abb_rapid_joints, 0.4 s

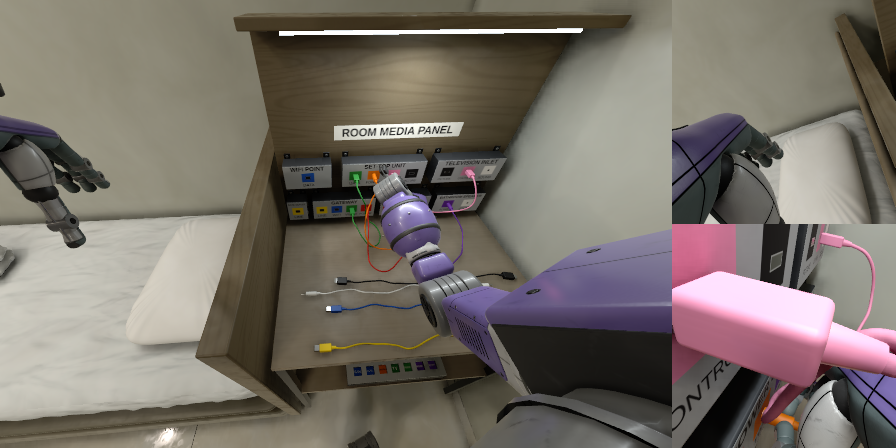R joints 44 19 7 74 -28 -85 105, 523 -501 861, 38 -17 -91, -37 -93 2, 0, tips 17 35 107, 18 55 109, 6 45 64, -10 43 57. L joints 98 45 -50 122 63 -107 61, 468 152 1187, 0 0 -100, -100 0 0, 96, tips 15 12 123, 21 -106 124, 4 -106 125, -13 -107 122. Torso joints 484. Base. Head -27 46. Camera 131 -36 1376, 62 -31 -72, -45 -89 0
T_ROB_R: MoveAbsJ [44.0,19.0,7.4,74.0,-27.6,-85.5,105.2], vmax, fine, tool0;
T_ROB_R: g_MoveTo 0.0;
T_ROB_R: Set_thumb [16.8,35.0,106.8];
T_ROB_R: Set_index [18.4,55.3,109.2];
T_ROB_R: Set_middle [6.4,44.7,63.9];
T_ROB_R: Set_ring [-10.0,42.9,56.7];
T_ROB_L: MoveAbsJ [97.9,45.0,-49.7,121.6,63.0,-107.4,60.6], vmax, fine, tool0;
T_ROB_L: g_MoveTo 96.0;
T_ROB_L: Set_thumb [15.1,12.0,123.1];
T_ROB_L: Set_index [21.1,-105.7,124.2];
T_ROB_L: Set_middle [4.0,-106.2,125.3];
T_ROB_L: Set_ring [-12.5,-106.9,121.5];
Set_torso [483.7];
Set_base [0.0,0.0,0.0];
Set_head [-26.8,45.8];

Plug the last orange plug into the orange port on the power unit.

T_ROB_R: MoveAbsJ [43.9,19.0,7.4,74.1,-27.6,-85.4,105.2], vmax, fine, tool0;
T_ROB_R: g_MoveTo 9.3;
T_ROB_R: Set_thumb [17.4,29.3,106.8];
T_ROB_R: Set_index [17.4,64.5,107.3];
T_ROB_R: Set_middle [6.4,43.5,71.6];
T_ROB_R: Set_ring [-9.9,40.1,66.5];
